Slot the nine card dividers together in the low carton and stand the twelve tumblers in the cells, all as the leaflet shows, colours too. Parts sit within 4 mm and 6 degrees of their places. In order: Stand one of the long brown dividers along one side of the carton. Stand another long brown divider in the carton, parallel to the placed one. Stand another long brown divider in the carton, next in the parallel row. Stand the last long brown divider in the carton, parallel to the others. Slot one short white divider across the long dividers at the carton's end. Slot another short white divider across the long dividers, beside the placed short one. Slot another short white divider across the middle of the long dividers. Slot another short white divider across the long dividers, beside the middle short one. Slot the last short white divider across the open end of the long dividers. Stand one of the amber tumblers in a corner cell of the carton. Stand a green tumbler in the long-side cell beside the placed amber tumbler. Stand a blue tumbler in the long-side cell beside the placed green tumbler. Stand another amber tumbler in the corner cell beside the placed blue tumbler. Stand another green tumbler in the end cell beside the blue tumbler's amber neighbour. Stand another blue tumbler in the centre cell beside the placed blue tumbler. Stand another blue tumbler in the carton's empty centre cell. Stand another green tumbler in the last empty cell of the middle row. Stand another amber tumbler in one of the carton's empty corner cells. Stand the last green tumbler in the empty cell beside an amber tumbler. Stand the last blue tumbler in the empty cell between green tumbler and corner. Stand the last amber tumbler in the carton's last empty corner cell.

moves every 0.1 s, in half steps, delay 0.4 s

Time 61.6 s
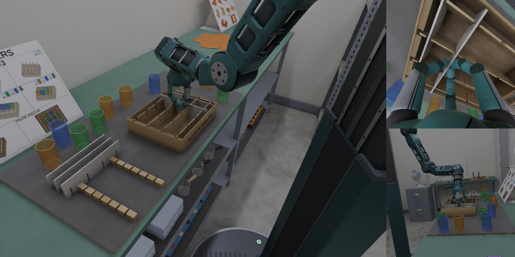C537 R495621453505600505452507412004t500487653i508505652m492505651e525555384

R488448483498494499500t500499501
R470458457498484499500
R450476433497472500500i502501500
R439490417497462500500m499501500
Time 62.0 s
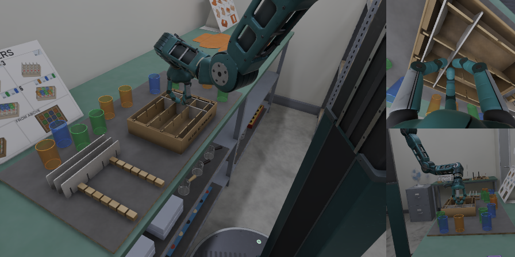C537 R495618453505600505452507412012t500483652i512507652m488507651e525556384

R434496411497454500500
R434500411497448500500
R436502415497446500500
R438502419496444502500
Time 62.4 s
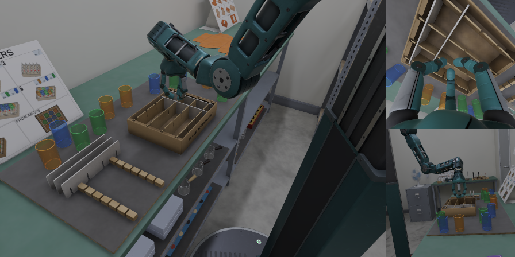C537 R488609444505600505463506407017t500483653i514508652m486508652e525557379

R441500421496444502500
R443500422496444502500
R441500421496444499500
R440500420496444499500
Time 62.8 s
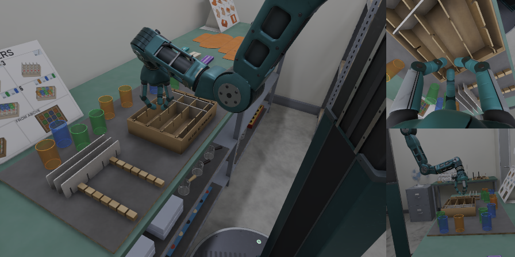C537 R474609425504600505499505400018t500482653i515509652m485509652e527560369

R440500420496446502500
R438500416496446502500
R433500413496446502500
R433502413496454502500
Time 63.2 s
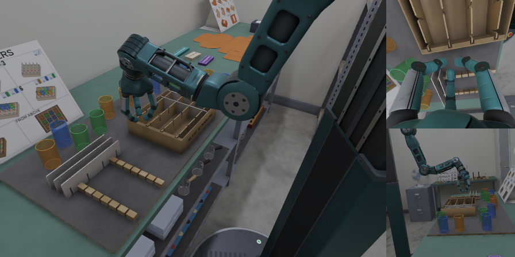C537 R463609410502600504536503407018t500482653i515509652m485509652e528561364

R436508415496462502500
R448520429497470500500
R464532451497480500500
R482536477497490500500
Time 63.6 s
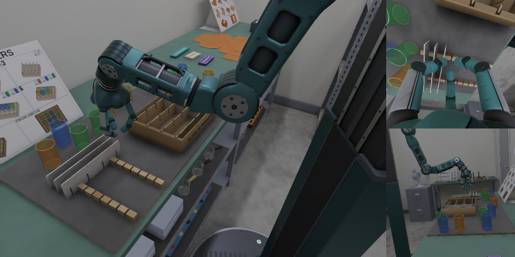C537 R448609390501600502574501432018t500482653i515509652m485509652e524560361

R495532494499496502500
R500520500
R503508500
hold
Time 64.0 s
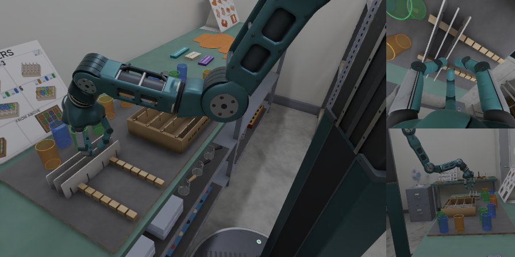C537 R437613375501600501587500451018t500482653i515509652m485509652e517558359

hold
hold
R500514503
R502528501
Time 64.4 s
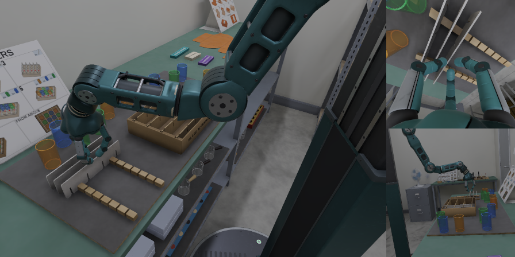C537 R436617374500600500588500453018t500482653i515509652m485509652e517558359

R500528500
R500522500t500504499i498499500m502499500
R500516500t500506499i496498500m504498500
R502510501
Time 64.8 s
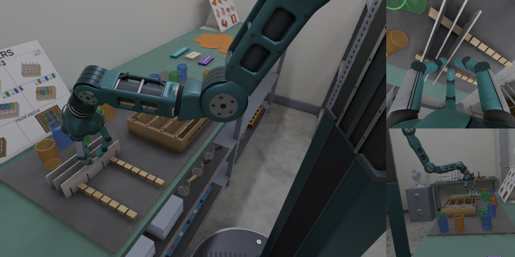C537 R436619374500600500588500453018t500482653i515509652m485509652e517558359

R500504500t500504500i496498500m504498500
Rt500504500i496498500m504498500
Rt500500501i496498500m504498500
Rt500499500i495497500m499500500
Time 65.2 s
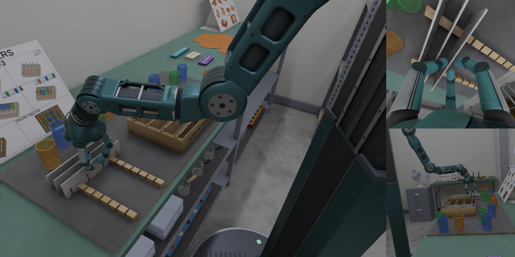C537 R436624374500600500588500453014t500486652i514508652m486508652e517558359

R500498500i495497500m499500500
R500484500i494497499
R500464500t500505498i496497497m505497498
R500446500t500510495i491495493m511494494
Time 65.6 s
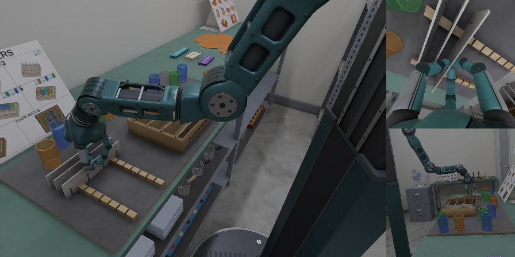C537 R436624374500600500588500453007t500489653i511506653m489506653e517558359

R503436502500502500500t500515493i486492490m516491490
R516440519500514500500t500514493i486491490
R530452537500528500500
R544466558501542498500
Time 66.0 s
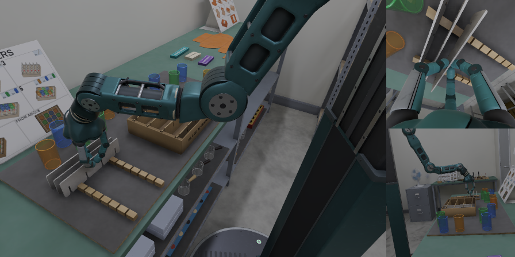C537 R436620374500600500588500453005t500487653i507504653m490506652e517558359

R556478572503552500500
R562486581503554500500i487491491m512492492
R567492585503552500500
R563498582503550500500
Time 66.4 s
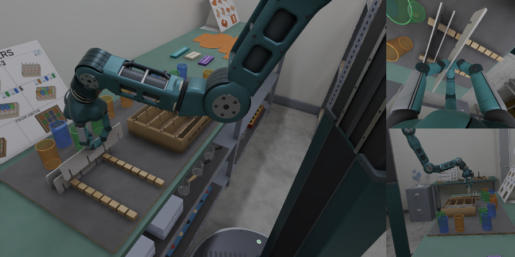C537 R439608378499600500583501444001t500489652i506503652m493504651e519559359

R558500576503550500500i487491491
R553500570504552498500i487491491m512492492
R551500566504552498500i487491491m512492492
R555500571503548500500i488491491m512492492
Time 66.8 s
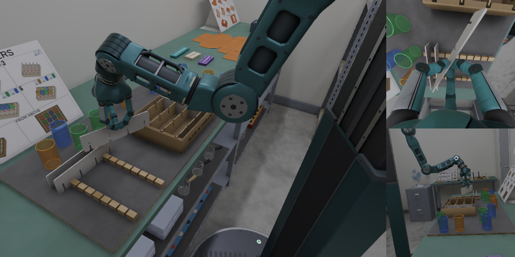C537 R452604395499600502555502417000t500489652i506503652m493504651e525560362

R560500577503546500500i488491491m512492492
R563500582503546500500i488490491m512492492
R567502585503546500500i488490492m512492493
R563506579503550500500i488490492m511492493
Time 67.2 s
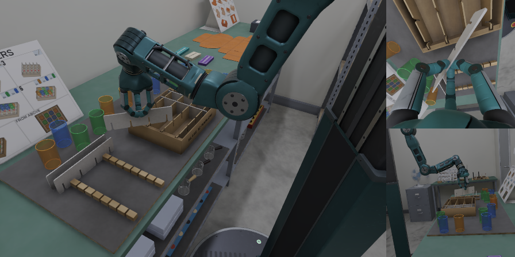C537 R463604408500600503524503403000t500489652i506503652m493504651e527561365

R556506572503550500500i488490492m511492493
R540508553504544498500t500514492i488490491m511492492
R526510535504534498500i488490491m511491492
R512506517501520498500i489490491m511491492
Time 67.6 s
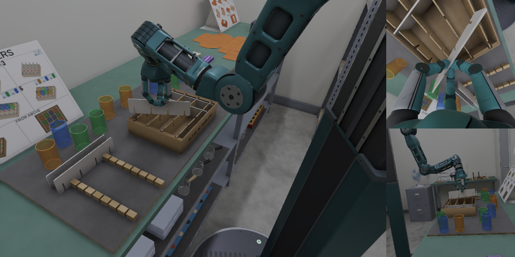C537 R478605428501600504485504401000t500489652i506503651m493504651e528560370

R502502504t500513493i489490491m511491492
Ri489490491m511491492
Ri489489491m511491492
Ri489489492m511491493
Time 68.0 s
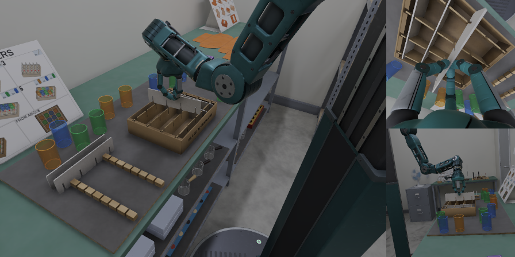C537 R488607440503600506454506411000t500489652i506503652m493504651e526558376

Ri489489492m511491493
Ri489489492m511491493
Ri489489491m511491492
R500502500502500501500t500514493i489489491m511491492
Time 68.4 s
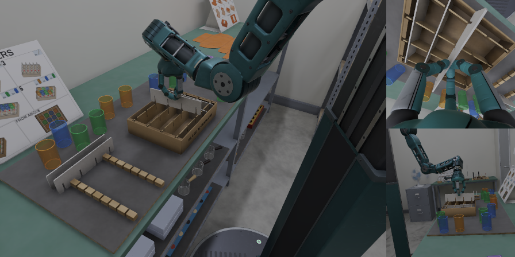C537 R488607440503600505451506413000t500489652i506503652m493504651e525558377

R503510500501502506500i489489492m511491492
R504520498500504510500i490489491m511491492
R503526500500504507500i490489491m511491492
R501530498i490488491m510491492
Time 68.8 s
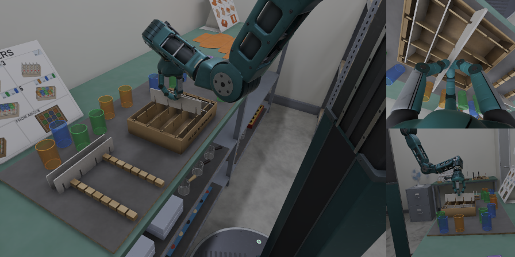C537 R488607440503600505451506413000t500489652i506503652m493504651e525558377

R500536500i490488492m510491492
R500544500i490488492m510491492
R500542500t500514492i490488492m510491493
R500536500i490488492m510491493
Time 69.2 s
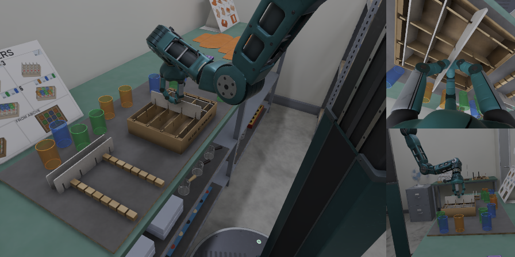C537 R488612440499600506449504414000t500489652i506503651m493504651e527559376

R500520500i490488492m510491493
R500506500i490488492m510491493
Ri490488492m510491493
Ri490488492m510491493
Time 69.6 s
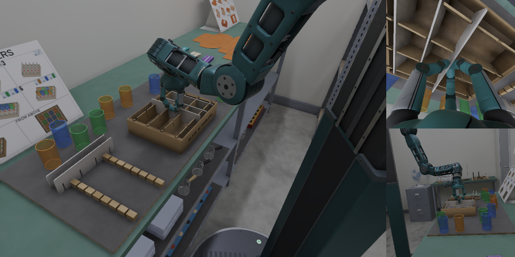C537 R488620440499600505449504414000t500489652i506503652m493504651e527559376

Ri490488492m510491493
Ri491488492m510491493
Ri491488492m510491493
Ri491488492m509491493
Rt500511494i492492494m507493495
Rt500504498i498497498m503498498
R500498500t500499500i501500500m499500500
Rt500499500i501501500m499501500
R500496500t500499500i502501500m498501500
R500496500t500498500i502501500m498501500
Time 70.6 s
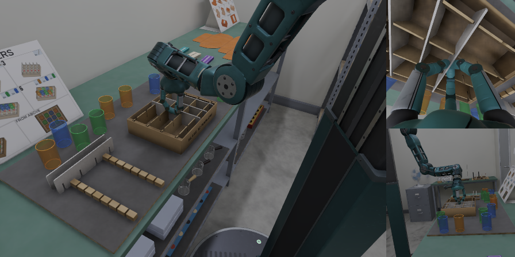C537 R488622440499600506449504414001t500489652i506504652m493504651e527559376

R500494500t500496499i504502500m496502500
R500482500
R498468499t500499499i504502500
R496456495500498500500t500499501i505503501m497502501
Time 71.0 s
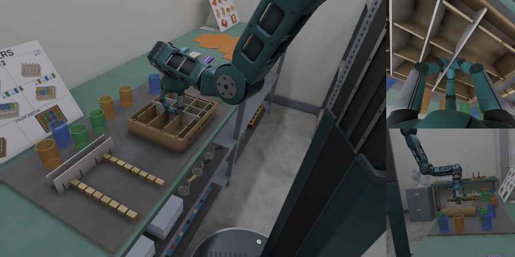C537 R488621440499600506449504414005t500487653i508505652m491505651e527559376

R490450487500494500500t500499501m497502501
R468458466500482500500
R448474443498468499500
R435488429498456499500
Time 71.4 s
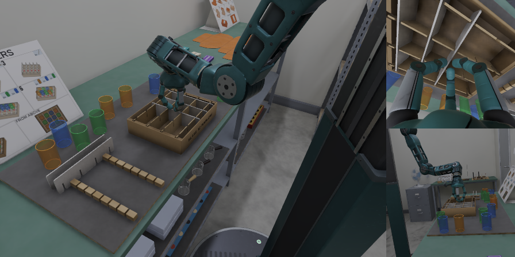C537 R488616440499600506449504414012t500483652i512507652m488507651e527559376

R431496426498452499500
R434500428498450499500
R439500435498446499500
R443500440498446499500
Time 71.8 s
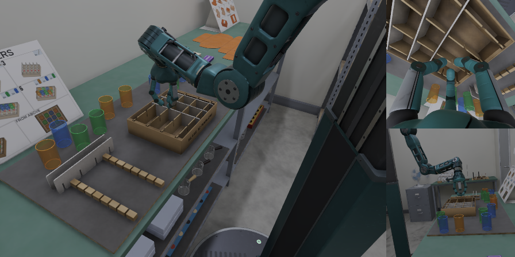C537 R480609431498600505465504406017t500482653i515509653m485508652e527559373

R444500441498446499500
R444500441498446499500
R444500441498446499500
R443500440498446499500
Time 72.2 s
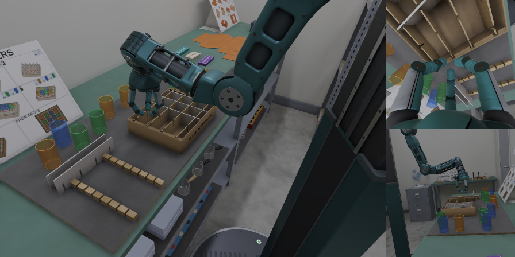C537 R468609418498600504498504400018t500482653i515509653m485509652e526560367

R444500438497446500500
R441500436497446500500
R437500433498446499500
R432502427498450499500
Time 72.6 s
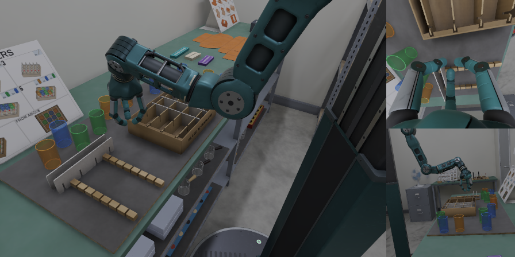C537 R454609403499600503543503410018t500482653i515509653m485509652e524560364

R432508427498458499500
R444520441497468500500
R461532458497476500500
R481536478
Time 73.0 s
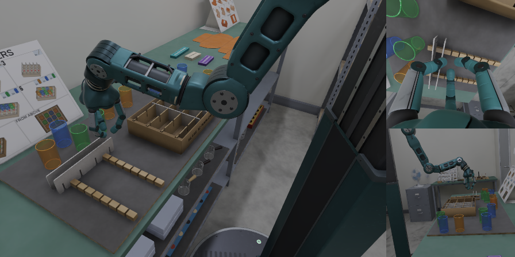C537 R441609389500600501575501434018t500482653i515509653m485509652e519558362

R495534494499496502500
R502520501
R502506501
hold
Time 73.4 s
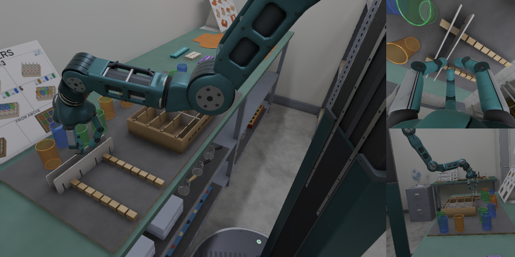C537 R430614377500600500588500452018t500482653i515509653m485509652e511555360

hold
hold
R500514500
R500526500
R500528500
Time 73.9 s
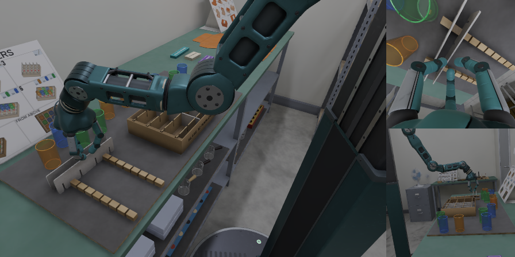C537 R430617377500600500588500453018t500482653i515509653m485509652e511555360

R499522502t500503500i497498500m502499501
R500516500t500506500i495497500m504498501
R500510500m504498500
Rt500506500i495497500m505497500
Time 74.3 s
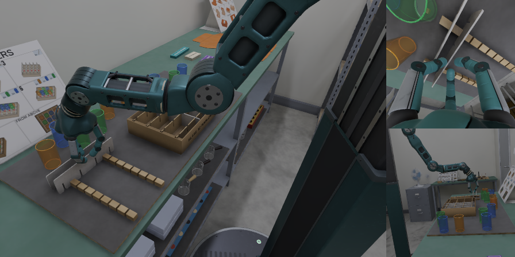C537 R430621377500600500588500453018t500482653i515509653m485509652e511555360

Rt500506500i495497500m505497500
Rt500501500i495497500m505497500
Rt500500499i494496499m501499499
Rt500507496i492496495m507496495
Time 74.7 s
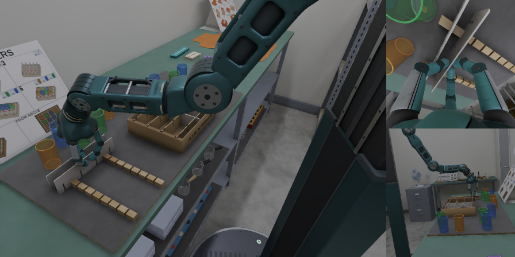C537 R430624377500600500588500453009t500488653i511506653m488507653e510555360

Rt500514493i488493492m512493492
R500492500t500518491i485491488m516490489
R500474500m514491491
R500456500t500515492i486491490m513491491
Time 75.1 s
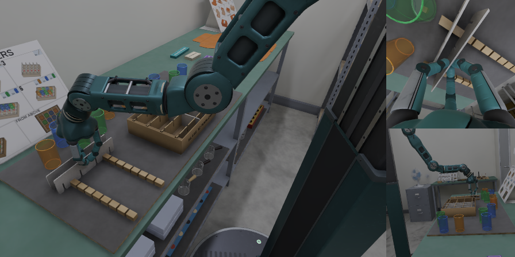C537 R430624377500600500588500453004t500488654i508504654m491505653e510555360

R500442500i486491490m513491491
R508440506500508500500i486491491m513491492
R520446517500518500500i487491491m512491492
R532460531500532500500t500516492i487491491m512491492
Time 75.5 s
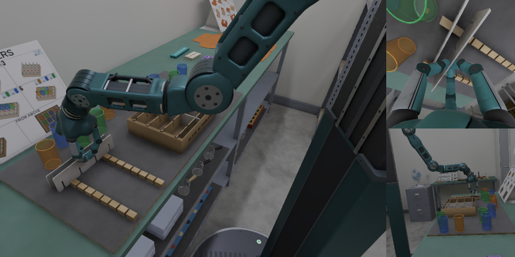C537 R430621377500600500588500453000t500490653i507504652m493504651e510555360

R543474542501544498500i487490491m512491492
R550484550503552500500i487490491m512491492
R556488555503554500500i487490491m512491492
R560492560502552501500i487490491m512490492
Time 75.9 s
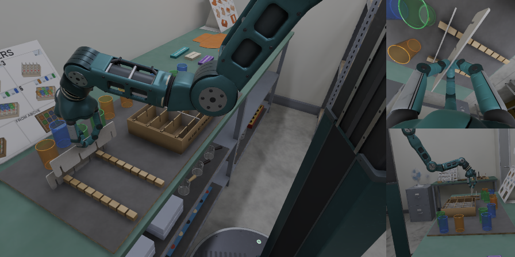C537 R433608380499600500583501445000t500490653i507504652m493504652e513556360

R567496565502552501500i487489490m512490492
R565498563503550500500i487489490m511490492
R560498557503546500500i487489490m511490492
R558500559503544500500i487489490m511490492
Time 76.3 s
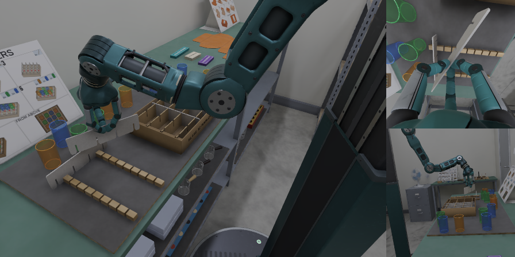C537 R444605391499600502557502418000t500490653i507504652m493504652e518558362

R565502563503546500500t500516491i488489490m511490492
R570502567503548500500i488489490m511490492
R568502566503550500500i488488490m511489492
R563504562503552500500i488488491m510489492
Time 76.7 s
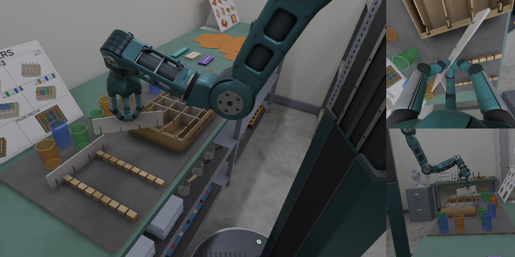C537 R458604404498600503524504403000t500490653i507504652m493504652e523560364

R555504556503552500500i488488491m510489492
R544506545503550500500i488488491m510489492
R533510532503544500500i488488491m510489492
R520510520502530501500i488488491m510489493
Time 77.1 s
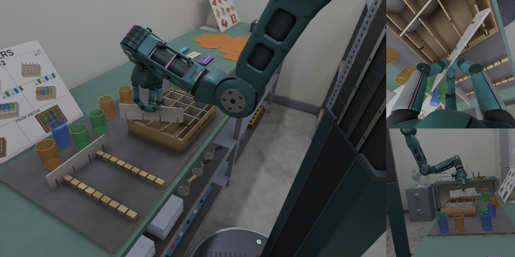C537 R472605418499600505487505401000t500490653i507504652m493504652e527560367

R510504507500514500500i489488491m510489493
Ri489488491m510489493
R498500499t500517491i489488491m510489493
Rt500515492i485491489m515491489
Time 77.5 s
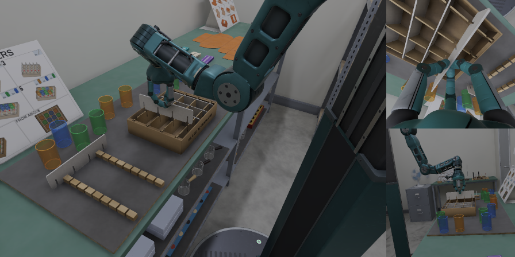C537 R481607427501600507454506411000t500490653i507504652m493504652e527560370

hold
hold
R498510499502498501500
R497520500
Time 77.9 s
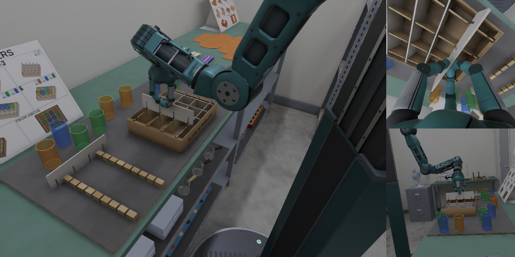C537 R482607428501600506451506413000t500490653i507504652m493504652e526559371

R497526500
R500530500
R500536500
R500542500
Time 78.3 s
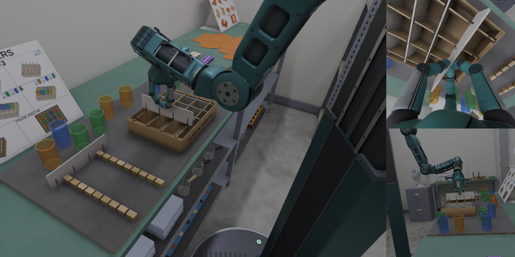C537 R481609428500600507452506413000t500490653i506504652m494504651e526560371

R500542500
R500536500
R500520500
hold
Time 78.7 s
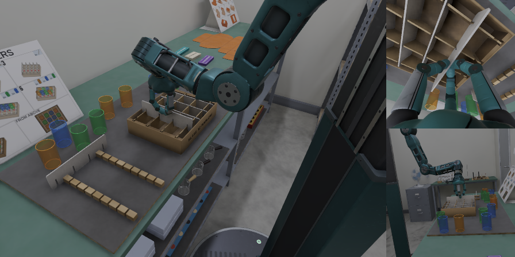C537 R481616428500600507452506413000t500490653i506504652m494504651e527560371

R500500500
hold
R500500500500498500500
hold
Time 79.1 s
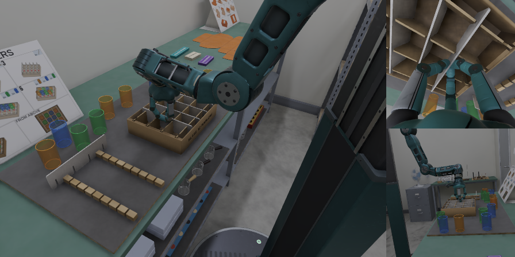C537 R481622428500600507452506413000t500490653i506504652m494504651e526560371

hold
Rt500512494i488493493m511494493
R500498500t500504498i496498498m504498498
R500496500t500499500i501500500m499500500
R500496500t500499500i501501500
R500496500t500499500i502501500m498501500
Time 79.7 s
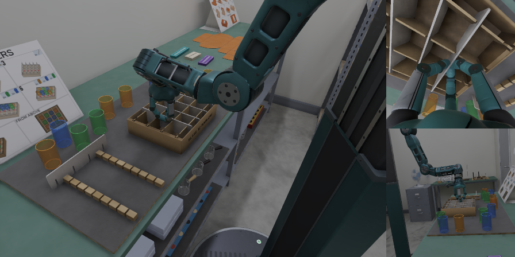C537 R481622428500600507452506412000t500490653i506504652m494504651e526560371

R500494500t500499499
R500482500t500495499i506503500m495503500
R500470497t500499499i503502500m497502500
R492464491500496500500t500496499i506503500m494503500
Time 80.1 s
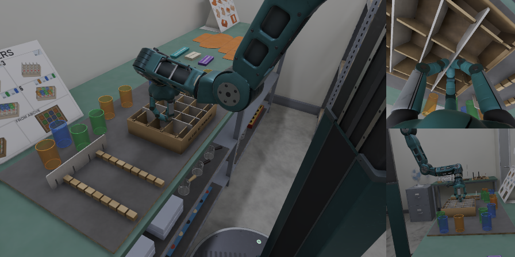C537 R481621428500600507452506412003t500487654i508504652m492504652e527560371

R480464483500488500500t500498500
R458476466498474499500t500498500m497502501
R437490448498462499500m498501501
R429498442498454499500
